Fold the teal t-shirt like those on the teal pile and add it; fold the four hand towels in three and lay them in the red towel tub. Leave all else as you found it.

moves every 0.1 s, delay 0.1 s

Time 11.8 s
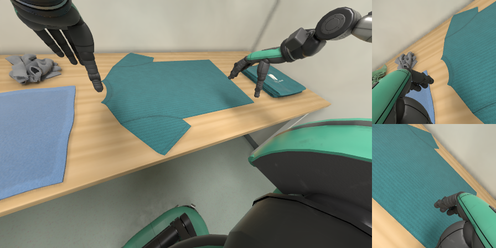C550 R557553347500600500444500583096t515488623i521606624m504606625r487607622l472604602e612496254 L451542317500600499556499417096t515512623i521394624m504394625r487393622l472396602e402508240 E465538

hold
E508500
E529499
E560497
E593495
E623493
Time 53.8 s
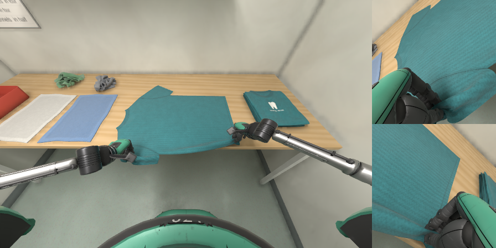C549 R559628339500600498501502600000t514536625i521551626m503550625r488547622l472549609e616563253 L436627314501600499500499400001t514463625i521447626m504447626r487453622l473452610e371546244 E500546

R500492506495500500500 L500473514497500500500
R500492507495500500500 L500473519497500500500
R500493508496500500500 L501476522497500500500
R500494509496500500500 L501479524
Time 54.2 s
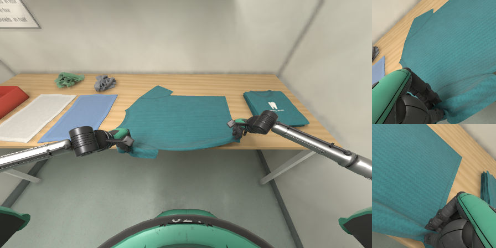C549 R559625341500600491501509600000t514536625i521551626m503550625r488547622l472549609e614563256 L436616320501600495499495400001t514463625i521447626m504447626r487453622l473452610e371544245 E500546

R500495510496500500500 L501481526498500500500
R501496510496500500500 L500484528498500500500
R500497510497500500500 L500487529498500500500e508507521
R500497510497500500500 L500489530498500500500
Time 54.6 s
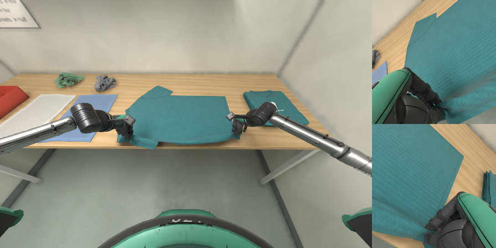C549 R559623346500599485501515599000t514536625i521551626m503550625r488547622l472549609e611564261 L436609333501600491499491400001t514463625i521447626m504447626r487453622l473452610e374548254 E500546

R500498511497500500500 L500491531498500500500
R501499511496500500500 L500494531498500500500
R500500511496500500500 L501495531498500500500
R500500511497500500500 L501497532
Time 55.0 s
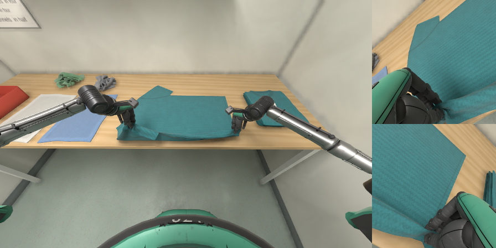C549 R560622350500598480501520598000t514536625i521551626m503550625r488547622l472549609e609565264 L436606344500599488499488401001t514463625i521447626m504447626r487453622l473452610e378551261 E500546

R500500511497500500500 L501499532499500500500
R501501511497500500500 L500502532498500500500
R500502511497500500500 L500504531498500500500
R500503510497500500500 L501506531499500500500
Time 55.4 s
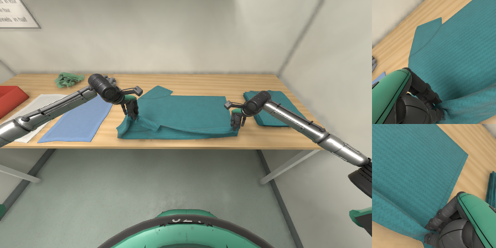C549 R560623355500597475501525597000t514536625i521551626m503550625r488547622l472549609e604566270 L437606359501599485499485401001t514463625i521447626m504447625r487453622l473452610e387555273 E500546

R500503510497500500500 L501508530499500500500
R500504510496500500500 L500510530498500500500
R501504511496500500500 L500512529
R501505510497500500500 L501515528499499500500
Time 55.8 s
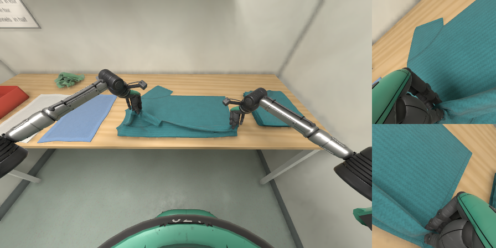C549 R560624358500596470501530596000t514536625i521551626m503550625r488547622l472549609e601567273 L437610371501598482499482402001t514463625i521447626m504447625r487453622l473452610e393557280 E500546

R500506509497500500500 L501517526498499501500
R500506508496500500500 L501520524498500501500
R500507508496500500500 L500522522498500500500
R500508507496500499500 L500525519498500500500
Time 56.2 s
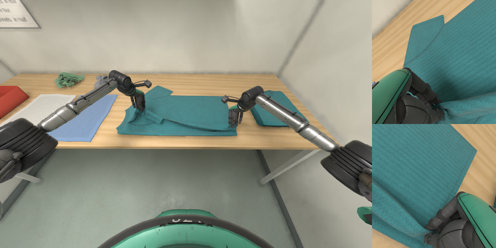C549 R560627362499594465500535594000t514536625i521551626m503549625r488547622l472549609e596567278 L437618381500598478499478402001t514463625i521447626m504447625r487453622l473452610e404559288 E500546

R500508505496500499500 L500526516498500500500
R500508504496500500500 L500526511
R500507502497500500500 L500523507499500500500
R500505501498500500500 L500517504
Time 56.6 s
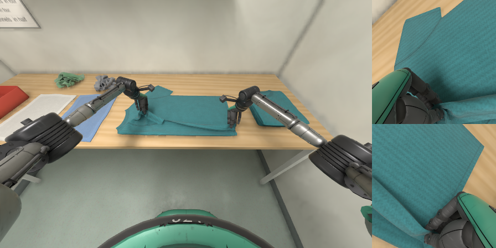C549 R560631364500591459501541591000t514536625i521551626m503549625r488547622l472549609e590568282 L437630387501597475499475403001t514463625i521447626m504447625r487453622l473452610e418560295 E500546

R500503500498500500500 L501510502499500501500
L500505500
hold
hold
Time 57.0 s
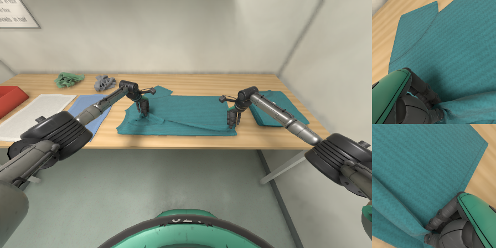C549 R560632364500590457501543590000t514536625i521551626m503549625r488547622l472549609e589568283 L437633388500597474499474403001t514463625i521447626m504447625r487453622l473452610e422560296 E500546

hold
hold
R501500499501500500500 L500500499
R501501497502500500500 L500501497
R500502494503500500500 L500502495
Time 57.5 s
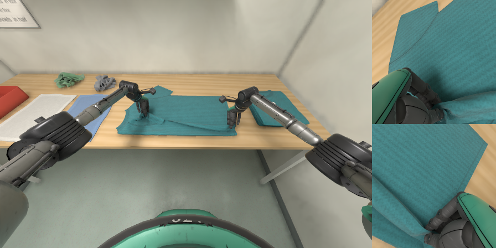C549 R560632364500591459501541591000t514536625i521551626m503549625r488547622l472549609e590568282 L438633387500597474499474403001t514463625i521447626m504447625r487453622l473452610e421561295 E500546

R500502493503500500500 L500503494
R500501494502500500500 L500503495
R500501496502500500500 L500502497
hold
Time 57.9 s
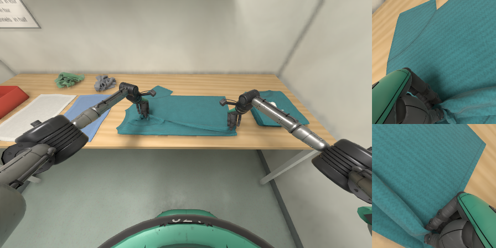C549 R560633362500593462501538593000t514536625i521551626m503549625r488547622l472549609e593569279 L438634385500597474499474403001t514463625i521447626m504447625r487453622l473452610e419562294 E500546

R500500499
hold
L500499499
hold
hold
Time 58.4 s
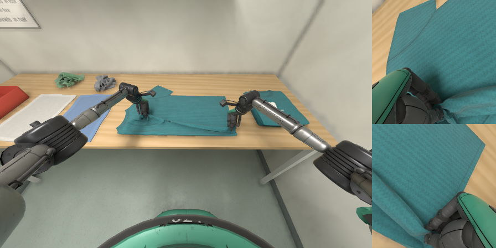C549 R560633361500593463501537593000t514536625i521551626m503549625r488547622l472549609e594569279 L438634385500597474499474403001t514463625i521447626m504447625r487453622l473452610e418562294 E500546

L500500500
Rt505538482i498479490r500501500l500501500 Lt502485495i500509497r500499500l499499500
R500499500502500500500t503522491i499492497m501502499r499508501l497508502 L500499500502500499500t501496498i500499500m500495500r499492501l498494501
R500499500505500500500t501495498i500515501m500517501r498525501l498523502 L500499500504500500500t501513500i500482501m500481501r498475502l497479502e490500496
R500499499507500500500t501476500i500529500m500527501r498533500l500531500 L499499499505500500500t500525500i500472500m500477501r498468501l500467500
R500499499509500500500t500470500i500529498m501524500r500525499 L500498499506500500500t500526500i500476499m500477500r501478500
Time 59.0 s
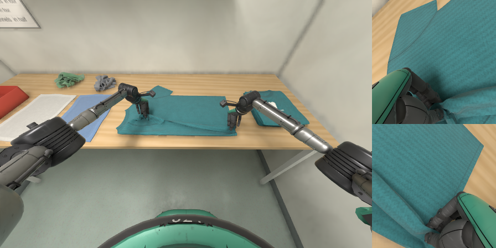C549 R560633362500594466501534594001t515539624i521554627m503555625r486556623l469558611e595569278 L437634385500597477499477403006t515464625i521443627m504441626r486444623l471444611e416563293 E500546

R500498499510500500500t500478500i500518498m501514499r502512499 L500499499507500500500t500515499i500486498r503492498
R500498499510500500500t500492499i500507499m501508499r502504499l502506499 L500498499507500500500r502494498l501494499
R500497499509500500500t500499500 L500497499506500500500
R500496499508500500500m500503500e510497491 L500495499505500500500
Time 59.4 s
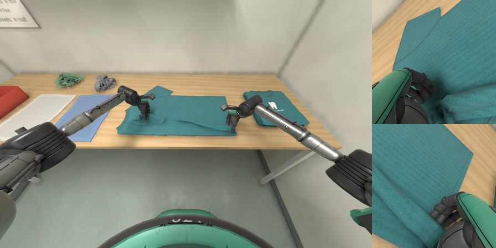C549 R560632362500598480501520598055t515511624i521582625m504580625r487581622l472583610e600570272 L437633385500599487499487401054t515488624i521419625m504418626r488420622l472416610e410564289 E500546

R500496499507500500500r500501500 L500495499505499500500
R500495499505500500500 L500496499504500500500
R500496498504500500500 L500496499503500500500
R500495499504500500500 L500495500502500499500
